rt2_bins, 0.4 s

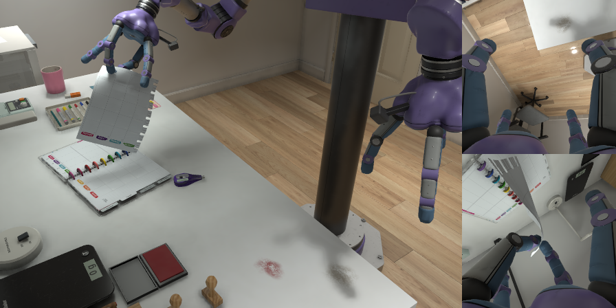R 715 -454 299, 72 -7 -70, 70 -2 72, 0, tips 0 -5 176, 116 0 177, 2 12 175, -126 0 173. L 776 372 307, -4 16 -99, 9 -98 -17, 195, tips 0 110 179, 110 0 179, 0 -110 179, -110 0 179. Camera 1451 392 726, -71 -45 -55, -54 84 -1

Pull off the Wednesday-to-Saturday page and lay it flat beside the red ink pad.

0 144 201 128 131 125 163 255 128 128 128 128 128 128 128 128 128 128 128 128 128 128 128 128 128 128 0 128 128 128 128 128 128 128 128 128 128 128 128
